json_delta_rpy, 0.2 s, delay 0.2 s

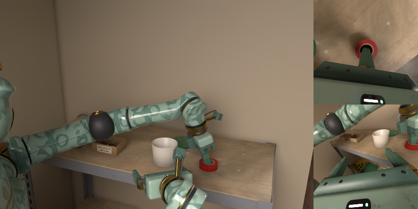R 429 83 81, 10 98 -20, 100 -10 0, 110. L 646 167 21, 30 -3 -95, -13 -99 -1, 0. Camera 144 -585 513, 37 87 -31, 92 -39 0

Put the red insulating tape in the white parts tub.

{"left": {"position": {"x": -19.3, "y": 2.4, "z": -0.7}, "rotation": {"roll": 1.0, "pitch": 6.5, "yaw": 0.6}}}
